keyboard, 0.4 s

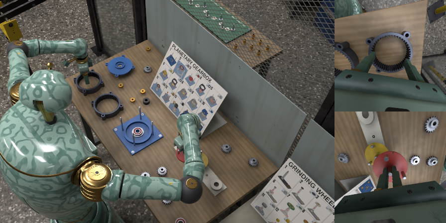R 84 1375 825, 1 100 0, -81 1 -59, 11. L -436 1438 1329, -1 100 0, -23 0 97, 80. Base. Camera 1511, 0 80 60, 100 0 0

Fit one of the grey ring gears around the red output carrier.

R> a77 r17 w61 x11
